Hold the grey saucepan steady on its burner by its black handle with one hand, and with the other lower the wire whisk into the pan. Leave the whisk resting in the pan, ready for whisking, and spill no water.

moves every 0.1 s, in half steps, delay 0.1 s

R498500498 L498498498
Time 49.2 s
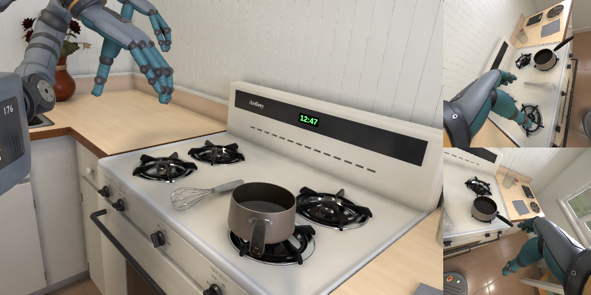C521 R462532392500600500600500492096t515488623i521606624m504606625r487607622l472604602e422506332 L450520474500600500400500508096t515512623i521394624m504394625r487393622l472396602e381511506

L498500500
L502504506
L511512517502500498500
L522522530502502496500
L529534542504502496500
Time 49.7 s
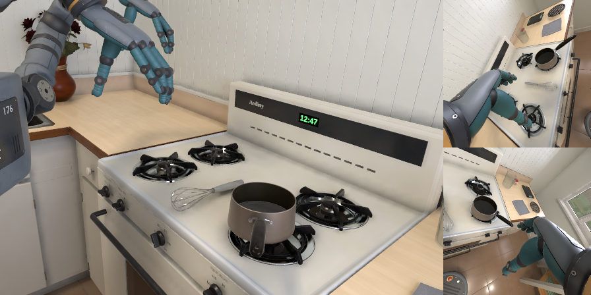C521 R463532392500600500600500492096t515488623i521606624m504606625r487607622l472604602e422506332 L452522477501600501400501508096t515512623i521394624m504394625r487393622l472396602e381512507

L538546551504502496500
L544560557506504494500
L548574559510508495500
L552586556512510495500
L556598550514512497500
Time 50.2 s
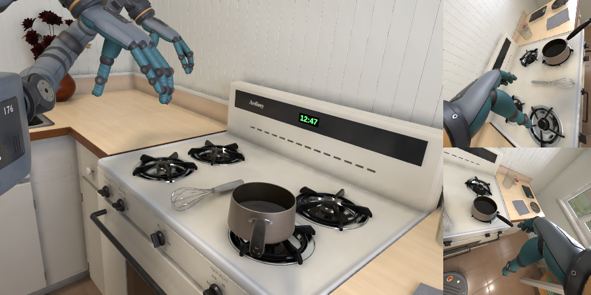C521 R463532393500600500600500492096t515488623i521606624m504606625r487607622l472604602e422506332 L465538493505600506401504513096t515512623i521394624m504394625r487393622l472396602e387526515

L557610538516516497500
L558618524518520497500
L557622508520522497500
L553622490522526494500e536586497
L550616472522530494500e541596489
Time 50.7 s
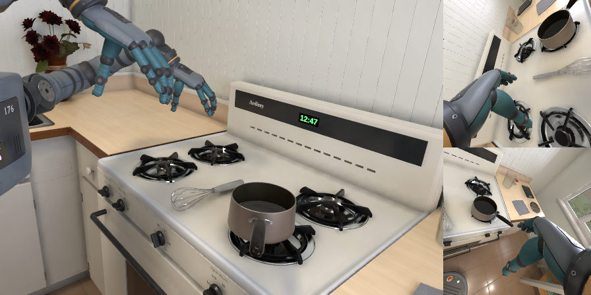C521 R463532393500600500600500492096t515488623i521606624m504606625r487607622l472604602e422506332 L481570501510598520405503531096t515512623i521394624m504394625r487393622l472396602e396548519

L547606456521532492500e543590481
L542594445521532492500e538580475
L535584435519532491500e534572471
L531568432517530489500e530564470
L525556434515528489500e526556470
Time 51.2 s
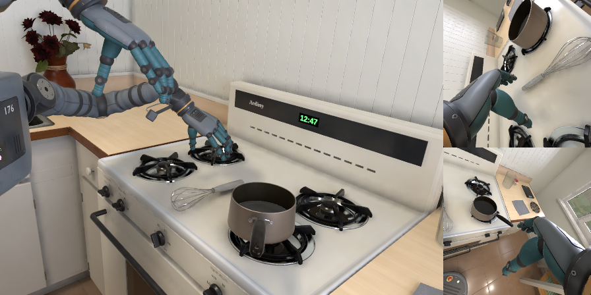C521 R463532392500600500600500492096t515488623i521606624m504606625r487607622l472604602e422506332 L495598486526590534420501560096t515512623i521394624m504394625r487393622l472396602e408574512

L519542438513524489500e524544472
L514530447511520491500e518534477
L509518459508514493500e514526479
L504510474504508496500
L499504488502504498500
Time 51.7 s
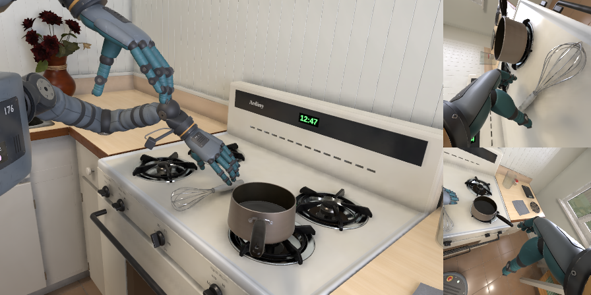C521 R463532392500600500600500492096t515488623i521606624m504606625r487607622l472604602e422506332 L500606474538585536431500572096t515512623i521394624m504394625r487393622l472396602e412581507

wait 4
L496498498
hold
hold
R510504495t500501500i500499500m500499500r500499500l500499500 L496502498t500499500i500501500m500501500r500501500l500501500
R523508492t500506501i500494501m500493500r500493500l500495503 L498504500t500496501i500505501m500505500r500505500l500503502
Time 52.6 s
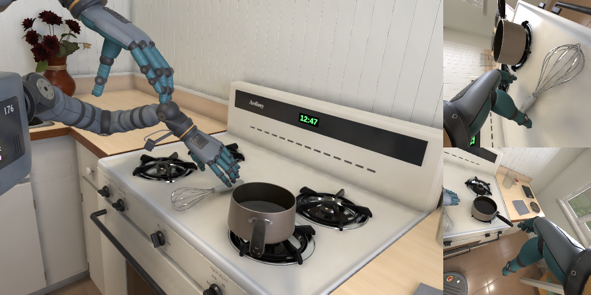C521 R463532392500600500600500492096t515488623i521606624m504606625r487607622l472604602e422506332 L500606473539585536431500573096t515512623i521394624m504394625r487393622l472396602e412582506

R537514491502502500500t500512501i500489501m500488500r500488500l500492504 L500508502t500495501i500506501r500505500
R547520490504502500500t500515501i500486501m500488500r500488500 L502510502t500492501i500507501m500505500r500505500
R553524490504502498500t500513500i500488500m500488500r500488500l501493503 L502512502i500506500m500505500r500505500l500503501
R555524488502502498500t500510500i500490500m500488500r500489500l501493503 L502510502t500495500i500505500m500505500r500505500l500503502
R555524490502504500500t500505500i500498500m500498500r500493500l500492502 L502510504t500496500i500504500m500505500r500505500
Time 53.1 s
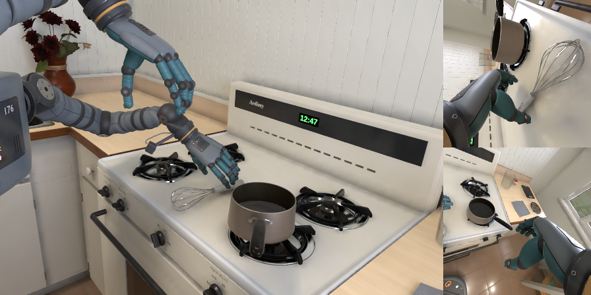C521 R476537390500600502600500491069t515505624i521588626m504590625r488590622l472594607e427511332 L501609474538585536431500573085t515503625i521405626m504402625r488401622l472400605e411583506

R555526490t500503500i500499500m500499500r500499500l500494501 L502510504t500495500i500505500m500505500r500505500l500499500
R553528490502502498500m500499500r500499500l500496500 L502510504t500495500m500505500r500505500l501501501
R553528490504502498500t500506500i500496500m500496500 L502510504t500495500i500504500m500505500r500505500l501502501
R553530490504502498500t500501500i500499500m500498500r500498500 L502510504t500495500i500505500m500505500r500505500l500503501
R551532490504502498500t500503500i500499500m500499500 L502510502t500495500i500505500m500505500r500505500l500502501
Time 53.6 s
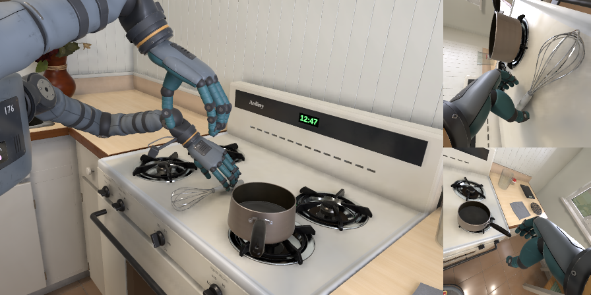C521 R490544389500600504599500489060t515511624i521585626m504585625r488585622l473586609e431516334 L502612476538585536431500573072t515496624i521411625m504409625r488408622l472402606e411584506

R550534492t500498500i500499500m500499500 L502510502t500496500i500505500m500505500r500505500l500502501
R550536492502502500500i500499500 L502510504t500496500i500505500m500505500r500505500l500504502
R548538492502504500500 L502510504t500496500i500505500m500505500r500505500l500503501
R546540493504504498500 L502510502t500496500i500505500m500505500r500505500l500504502
R544542493 L502510504t500496500i500505500m500505500r500505500l500505501
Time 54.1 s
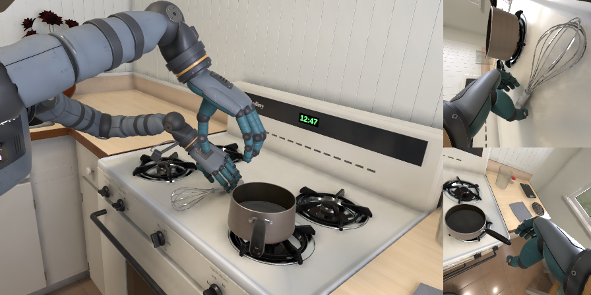C521 R506555387500600506599501486058t515511624i521583626m504584625r488584622l473586609e438524338 L504615477538585536431500573056t515489624i521419625m504417625r488417622l473408608e411585505

R540546493502502498500 L502510504t500496500i500505500m500505500r500505500l500505501
R536550495502502498500 L500508502t500496500i500505500m500505500r500505500l500505500
R534552497504502498500 L500506500t500496500i500505500m500505500r500505500l500505500
R528554498 L500504500t500496500i500505500m500505500r500505500l500504500
R522556498502502500500 Lt500496500i500505500m500505500r500505500l500505500
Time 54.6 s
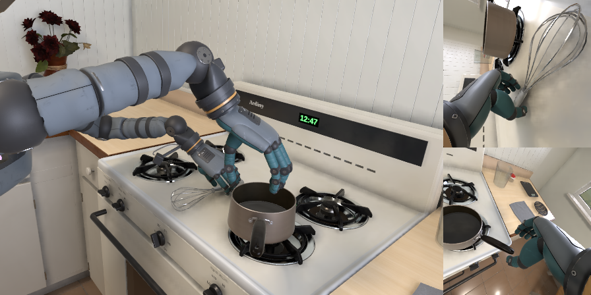C521 R517567386501600508599500485058t515511624i521583626m504584625r488584622l473586609e441530340 L505618478538585536431500573043t515484624i521427625m504424625r488424622l473416609e411585505

R514554501502504500500 L498500500t500496500i500505500m500505500r500505500l500505500
R506548502 Lt500496500i500505500m500505500r500505500l500504500
R502536500502502498500 Lt500496500i500505500m500505500r500505500l500505500
R498524500 Lt500496500i500506500m500505500r500505500l500505500
R496512498 Lt500495500i500506500m500505500r500505500l500505500
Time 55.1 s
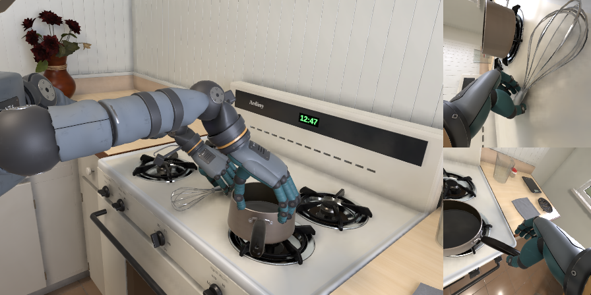C521 R521581387502600510598500483058t515511624i521583626m504584625r488584622l473586609e443537342 L505618478538585536432500573030t515478624i521435626m504432625r488432622l472423609e411585505

Lt500495500i500506500m500505500r500505500l500505500
Lt500495500i500506500m500505500r500505500l500505500
Lt500495500i500506500m500505500r500505500l500505500
Lt499500500i500501500m500505500r500505500l500505500
Lt500498500i500504499m500501500r500506500l500506500
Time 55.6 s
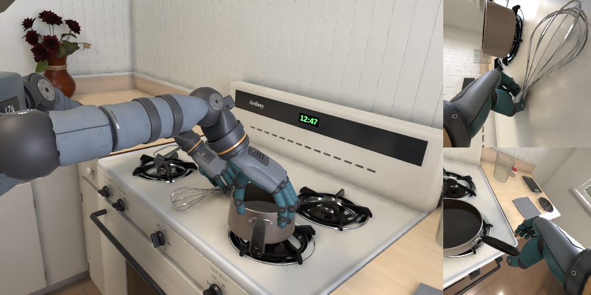C521 R521582387502599510598500482058t515511624i521583626m504584625r488584622l473586609e443538342 L505618478539585536432500573017t515473625i521442627m504440626r488441622l472432609e411585505

Lt500491498i500506498m500501499r500506500l500510500
Lt501485496i500508497m500501498l500511500
Lt501482495i499509497m500503498
Lt501484495m500504498
R496498496 Li499511496m500505498r500501500l501502500
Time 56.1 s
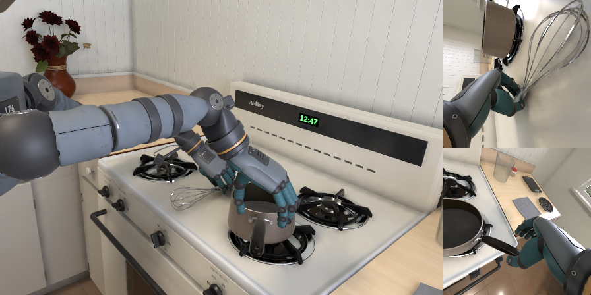C521 R521582387502599510598500482058t515511624i521583626m504584625r488584622l473586609e443538342 L505618478538585536431500573015t515471624i521443626m504440625r488448622l472445609e411585505

R494498494
R494498496 Lt502486496
hold
hold
R498518500t500505500i500495500m500495500r500495500l500494500 L498488498
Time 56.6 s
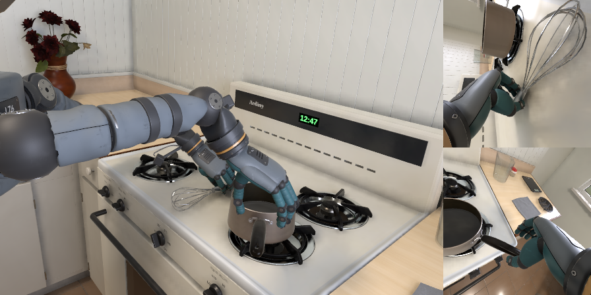C521 R521582386502599510598500482058t515511624i521583626m504584625r488584622l473586609e443538341 L505618478538585536432500573014t515471624i521443626m504440625r488448622l473447609e411585505

R500536502 L498474498
R498546504i500495500m500495500r500495500l500494500 L500456496
R498544502t500504500i500495500m500495500r500495500l500494500 L504442494
R496536502t500504500i500495500m500495500r500495500l500494500 L509426487504502496500
R496528500t500504500i500494500m500495500r500495500l500494500 L515416483507504491500
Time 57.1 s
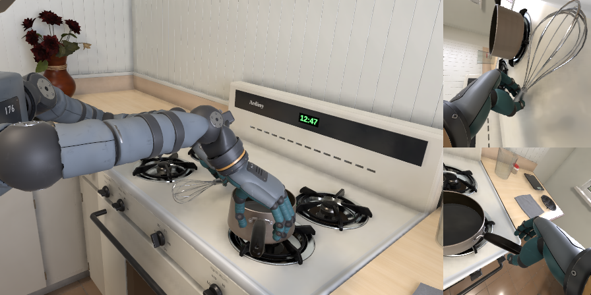C521 R521591388502599510598500482047t515516624i521577626m504577625r488578622l473578609e444542342 L506610478539585536432500573014t515471624i521443626m504440625r488448622l473447609e413583505

R496520500t500504500i500494500m500495500r500495500l500494500 L524412474511504487500
R498512498t500504500i500494500m500495500r500495500l500495500 L532412470513504483500
R498504498t500504500i500494500m500495500r500495500l500495500 L541416463515504483500
Rt500504500i500494500m500495500r500495500l500495500 L547422460515506483500
Rt500505500i500494500m500495500r500495500l500495500 L553430454513506483500
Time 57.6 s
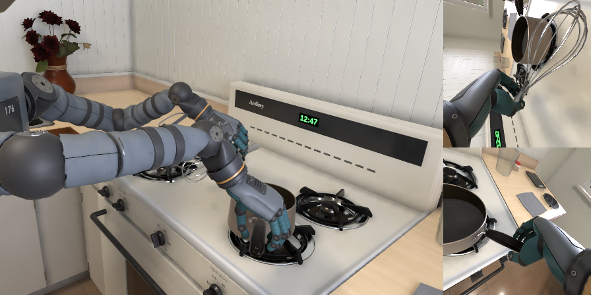C521 R521596388502599510598500482032t515522624i521568626m504569625r488569622l472569609e444544342 L515587471550575543434500575014t516471624i521443626m504440625r488448622l473447609e426578500

Rt500505500i500494500m500495500r500495500l500495500 L557436452513504483500
Rt500505500i500499500m500495500r500495500l500495500 L562444447515506481500
Rt499500500i500500499m500495500r500495500l500495500 L566452445515506481500
Rt500504499i500494498m500499499r500493500l500496500 L570462443515506481500
Rt500510498i500491498m500499499l501500500 L572472441513506481500
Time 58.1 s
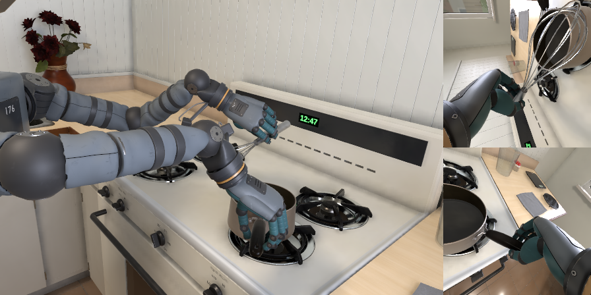C521 R521596388502599510598500482024t515525625i521565626m504563626r488562622l472561609e444544342 L532570458563560549438500579014t516471624i521443626m504440625r488448622l473447609e441572486

Rt501517496i500490498m500498499r500498499l501500500 L566488445513504483500
Rt501519495m500497499r500497499 L557502454511504485500
L538514467507504489500
Rt501517496r500497499 L521520480505504492500
Ri499491497 L507516491
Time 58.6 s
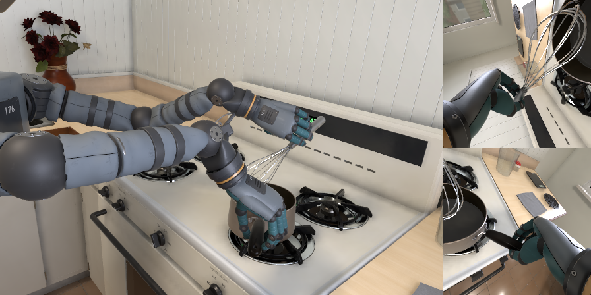C521 R521596388502599510598500483022t515525625i522562626m504562625r487560622l473560609e444544342 L550567445572546553441500581014t516471624i521443626m504440625r488448622l473447609e449569471

hold
hold
hold
hold
hold
L496514500
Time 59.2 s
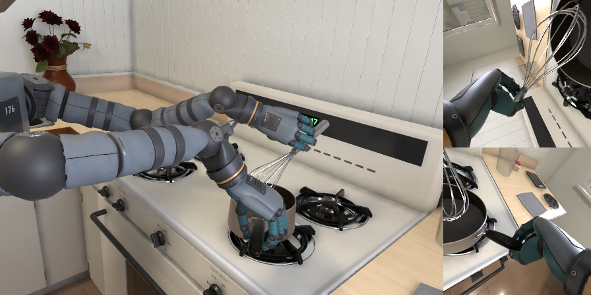C521 R521596388502599510598500483022t515525625i521562626m504562625r487560622l473560609e444544342 L551569444573543552442500582014t516471624i521443626m504440625r488448622l473447609e449570470

L494530500
L494544498500500502500
L494552496
L492558497
L490554495
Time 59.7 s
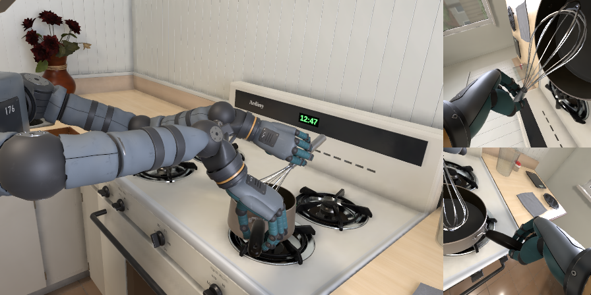C521 R521596388502599510598500483022t515525625i521562626m504562625r487560622l473560609e444544342 L550582444573544552442499582014t516471624i521443626m504440625r488448622l473447609e446576471

L485548491
L481540487502502498500
L483526487500502500500
L485518493498500504500
L489510493496500506500
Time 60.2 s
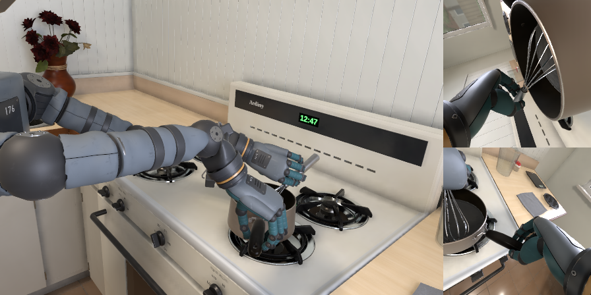C521 R521596388502599510598500483022t515525625i521562626m504562625r487560622l473560609e444544342 L547591442573544552443499582014t516471624i521443626m504440625r488448622l473447609e444582471

L494504494496500504500
L496500498496500504500
L494502498
hold
hold
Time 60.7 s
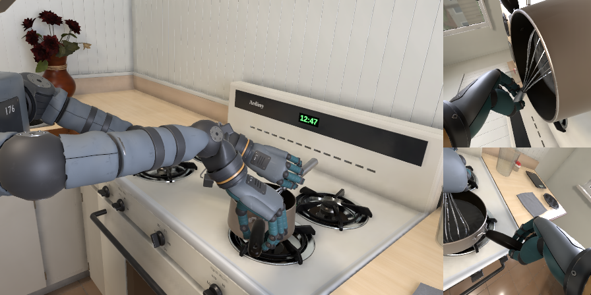C521 R521596388502599510598500483022t515525625i521562626m504562625r487560622l473560609e444544342 L547593442572548550443499582014t515471624i521443626m504440625r488448622l473447609e444582471

Lt501485496i499512496r500502499
Lt501489497i499509497m500503499
Rm500498499r501496498l499500500 Lt500496499i500503499m500501500r500501500
Lt500501500i500499500m500499500r500499500
Lt500501500i500499500m500499500r500498500l500498500
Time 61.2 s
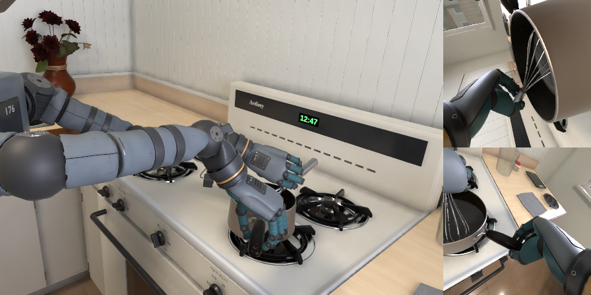C521 R521596388502599510598500483022t515525625i521562626m504562625r487560622l472560609e444544342 L546593442572548550443499582016t515472624i521442626m504440625r487449622l473447609e444582471

Rr501497499l501499500 Lt501501500i500498500m500498500r500497500l500497500
Lt501502500i500497500m500497500r500497500l500496500
Lt500505500i500493500m500494500r500492500l500493500
Lt500509500i500486499m500489500r500483500l500483500
Lt500506500l500487500
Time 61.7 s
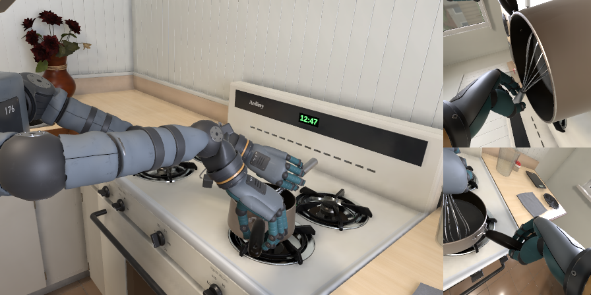C521 R521596388502599510598500483022t515525625i521562626m504562625r488560622l473560609e444544342 L546593441572548550443499582030t515478624i521434626m504432625r487438622l473437610e443582471

Lt500502500r500489500l501490500
Li500498500r500494500l500494500
Rl499499500
hold
hold
